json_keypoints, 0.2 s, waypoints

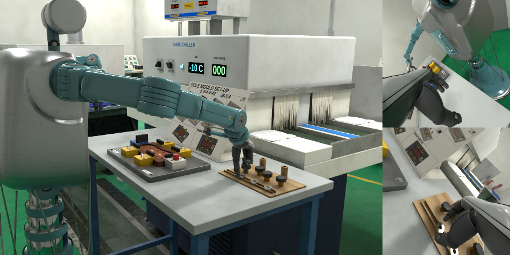R 538 -430 33, 0 0 -100, 94 34 0, 20, tips 16 23 124, 15 71 126, 6 43 74. L 315 321 153, 0 0 -100, 18 98 0, 64, tips 15 -7 124, 21 -87 126, 4 -86 125. Base. Camera -230 -1279 442, 54 81 -23, 83 -55 1
{"right": {"points": [538.2, -429.8, 153.1, 519.5, -436.7, 33.1, 556.7, -423.3, 33.1], "thumb": [15.5, 22.5, 124.0], "index": [15.4, 71.3, 125.5], "middle": [6.3, 43.0, 74.2]}, "left": {"points": [315.6, 321.1, 272.8, 322.7, 362.6, 152.7, 307.9, 279.5, 152.8], "thumb": [15.0, -6.9, 124.4], "index": [21.1, -86.6, 125.7], "middle": [3.9, -86.1, 125.2]}, "base": [0.0, 0.0, 0.000]}

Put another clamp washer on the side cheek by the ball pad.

{"right": {"points": [538.2, -429.8, 144.1, 523.1, -435.4, 24.1, 553.1, -424.6, 24.1], "thumb": [15.5, 29.5, 124.0], "index": [15.4, 62.3, 125.5], "middle": [6.2, 43.3, 73.6]}, "left": {"points": [315.5, 320.9, 273.0, 322.6, 362.4, 153.0, 307.8, 279.2, 153.1], "index": [21.2, -87.0, 125.8], "middle": [3.9, -85.7, 125.3]}, "base": [0.1, 0.1, 0.000]}
